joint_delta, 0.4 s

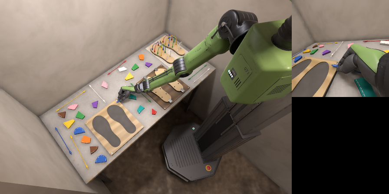R joints 16 14 26 18 73, 543 -325 22, 63 38 -67, 58 -81 9, 0, tips 15 39 125, 16 56 127, 7 44 75, -10 41 66. Torso joints 921. Base. Camera 515 288 1105, -12 -48 -87, -97 22 1

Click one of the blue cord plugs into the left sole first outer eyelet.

R507496487504497500t500507499i501491498m500500499r500500500 B500500500
